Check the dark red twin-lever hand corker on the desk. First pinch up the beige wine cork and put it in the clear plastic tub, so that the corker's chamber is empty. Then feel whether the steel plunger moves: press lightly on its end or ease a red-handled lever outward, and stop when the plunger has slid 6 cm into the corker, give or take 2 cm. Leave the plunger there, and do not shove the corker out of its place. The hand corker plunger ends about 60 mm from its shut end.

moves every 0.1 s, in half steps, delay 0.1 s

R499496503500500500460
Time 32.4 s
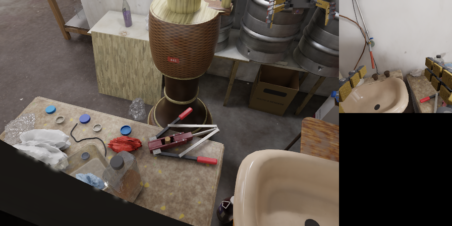C552 R590579392463507407409518538132e562487483

R491502499500500500460
R481512494500500500460
R465528485503502497500
R447544477509504495460
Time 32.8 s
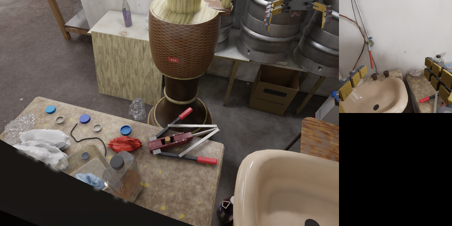C552 R587581390463507407409518538128e562488482

R434556471514508493460
R425564470519510489460
R421568471522512485460
R419568472524514485460
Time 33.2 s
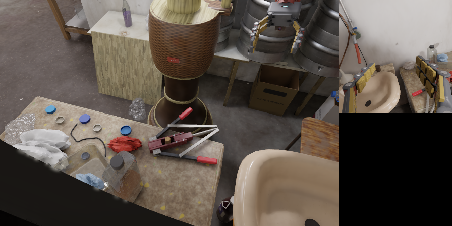C552 R573594383458520412413520546094e560489476

R420568474525514487460
R421568476525512487464
R422568478524512485500
R420568478524512485500
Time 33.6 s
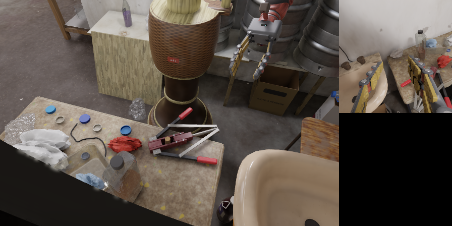C552 R557608377453538420419519556062e554490468

R418568481524512485500
R418568485524514485500
R417568490524514485500
R416568492525512487500
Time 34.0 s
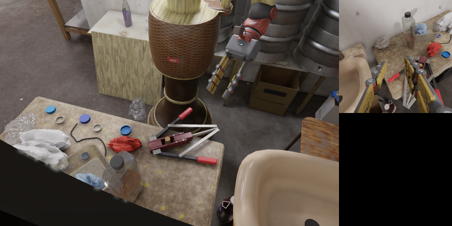C552 R537626371451559435429516568044e547492458

R415566495525512487500
R416566497524512485500
R417566501522512485500
R417568505522514485500
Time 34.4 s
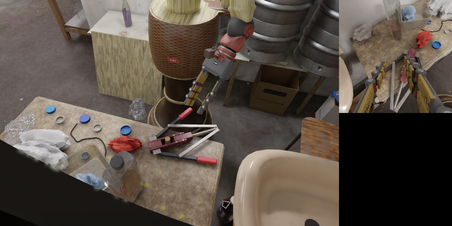C552 R519642369453574452437509577044e537496447

R421570506522514485500
R427574503521512488500
R441572501516508492500
R457566499509504495500
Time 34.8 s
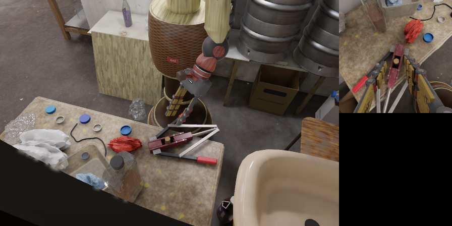C552 R502659369457585470445501584044e527503434

R472550500
R484536502
R494518500
R499506503500500500500
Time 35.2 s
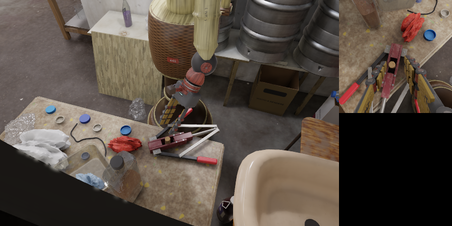C552 R497670368458587473446500584044e522512427

hold
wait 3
R499496503
R498494505
R498492505
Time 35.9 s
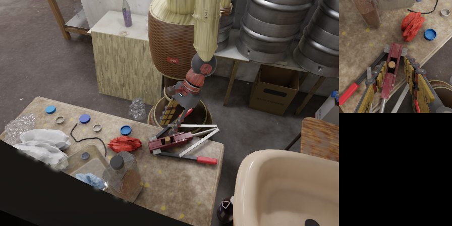C552 R497670368458587473446500584044e522513426

hold
hold
hold
R498512494
R497528486
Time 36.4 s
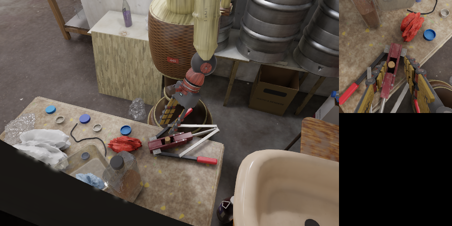C552 R497670369458587473446500584044e522512426

R496536484
R497534486
R497530491
R496526495
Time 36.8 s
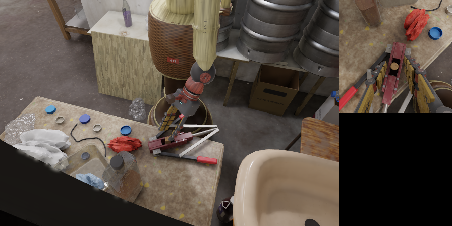C552 R496677365458587474446499584044e522520422

R496524500
R494520502
R496510501
hold
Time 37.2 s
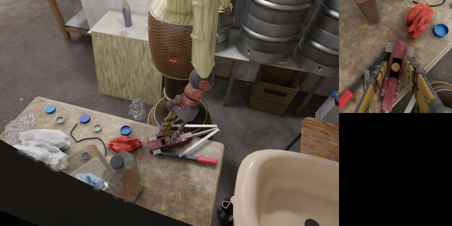C552 R496683364458587473446499584044e522525419

hold
R499496503498500501460
R499498503500500500460
R499498503499500498460
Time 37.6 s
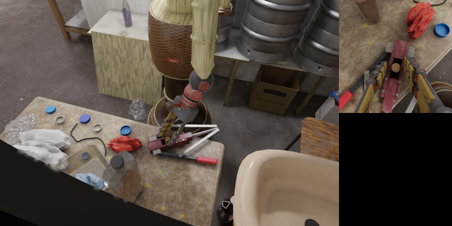C552 R496684363458586473446500584044e522526419

hold
R499496503500500500460
hold
hold
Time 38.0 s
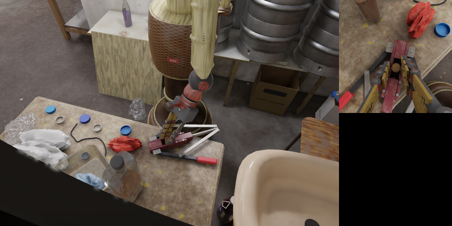C552 R496684363458587473446500584025e521525419

hold
hold
hold
hold
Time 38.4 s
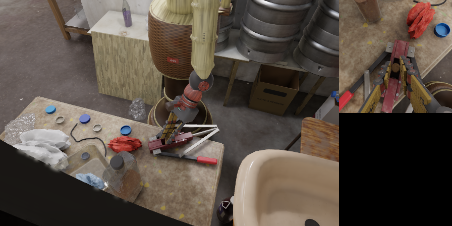C552 R496684363458587473446500584021e522525419

hold
R497480503
R497458503
R496430501
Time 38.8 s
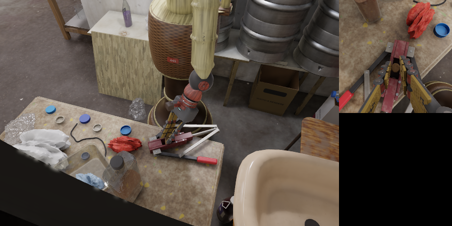C552 R496683363458587473446500584021e521524420

R492412501500502500500
R475404494500504500500
R451408488500506500500
R427426480500508500500
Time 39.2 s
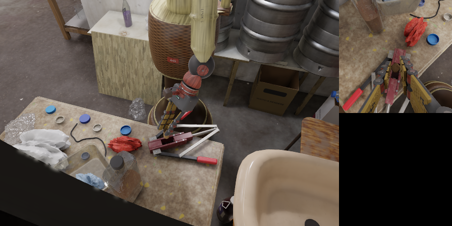C552 R493665363458586473447501585021e519510426

R407448474500508500500
R397470470501508502500
R395482468501508502500
R395490470501508502500
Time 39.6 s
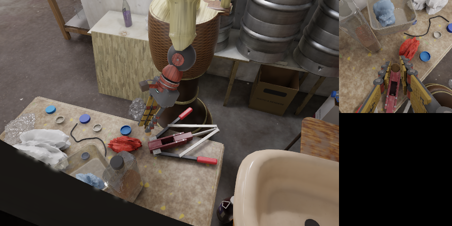C552 R475654357457587476452501588021e508504428

R395494470498508501500
R393496471498508501500
R393496471499506503500
R398496471499506503500
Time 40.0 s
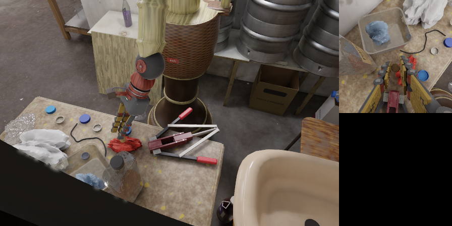C552 R452653350456587479457500590021e496507425

R402498472498506501500
R417496477498504501500
R434496484498504501500
R455496489
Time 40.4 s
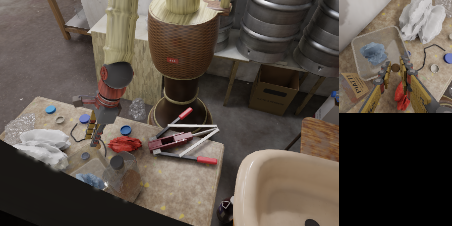C552 R431654343455587481461500592021e484513422

R472496493499500503500
R487496499
hold
hold
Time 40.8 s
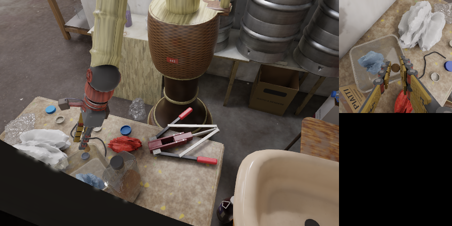C552 R424653341454587481462500592021e481515421

hold
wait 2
R503498503
hold
R501498502
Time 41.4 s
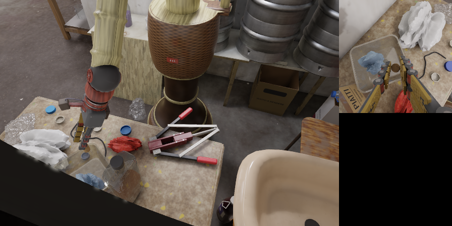C552 R424653341454586481462500592021e481515421

hold
hold
R499510498
R499526492
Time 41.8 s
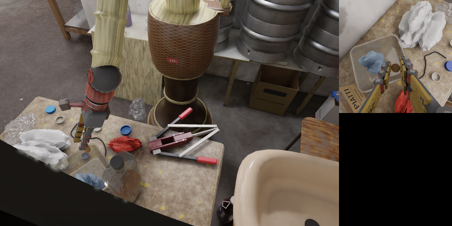C552 R424654341454586481462500592021e481516421

R498548488
R495560487
R491568493
R488566496
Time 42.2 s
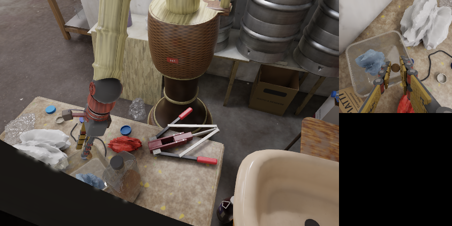C552 R423664338454587481462500592021e480524416

R489556500
R491546499
R494534500
R494528502
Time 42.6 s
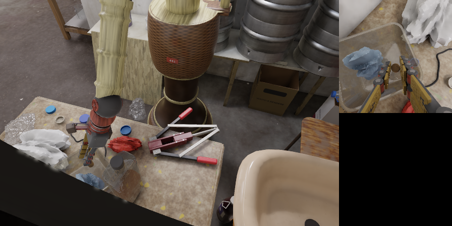C552 R421677337454587481462500592021e477535412

R496520500
R496518501500500500512
R499508503
hold
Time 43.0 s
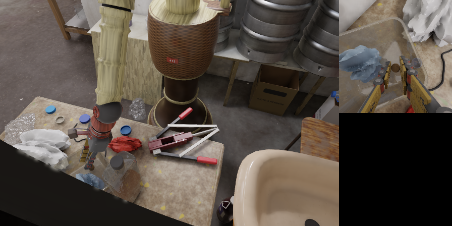C552 R420683336454587481462500592021e476540411

R501498502
hold
hold
hold
